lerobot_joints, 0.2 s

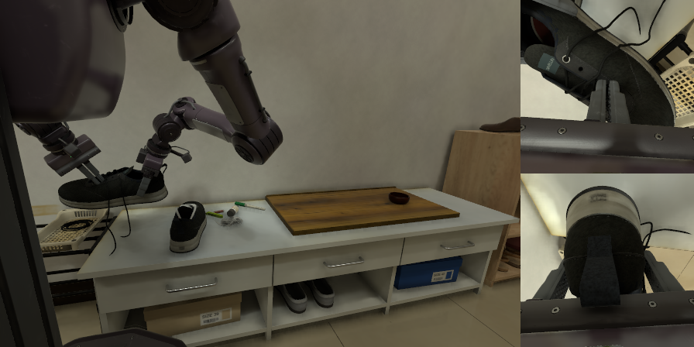R joints 27 31 -34 99 -74 -36 22, 490 -73 569, 24 42 -87, -96 0 -26, 81. L joints 57 46 -80 118 -49 -40 167, 459 43 603, 45 -33 -83, -38 77 -51, 3. Torso joints 470. Base. Camera -331 -235 808, 93 -25 -25, -25 -97 2
{"right_j1.pos": 26.8, "right_j2.pos": 31.3, "right_j3.pos": -34.0, "right_j4.pos": 98.7, "right_j5.pos": -73.7, "right_j6.pos": -35.6, "right_j7.pos": 21.6, "right_grip.pos": 74, "left_j1.pos": 56.9, "left_j2.pos": 45.8, "left_j3.pos": -80.4, "left_j4.pos": 117.6, "left_j5.pos": -49.2, "left_j6.pos": -40.2, "left_j7.pos": 167.5, "left_grip.pos": 3, "t1.pos": 470.5, "forward.pos": 0.0, "left.pos": 0.0, "turn_left.pos": 0.0}

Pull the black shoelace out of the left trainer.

{"right_j1.pos": 26.4, "right_j2.pos": 31.6, "right_j3.pos": -33.7, "right_j4.pos": 98.8, "right_j5.pos": -73.6, "right_j6.pos": -34.9, "right_j7.pos": 21.1, "right_grip.pos": 65, "left_j1.pos": 59.3, "left_j2.pos": 46.4, "left_j3.pos": -79.3, "left_j4.pos": 115.9, "left_j5.pos": -52.8, "left_j6.pos": -34.7, "left_j7.pos": 164.2, "left_grip.pos": 5, "t1.pos": 470.6, "forward.pos": -0.1, "left.pos": -0.2, "turn_left.pos": 0.0}
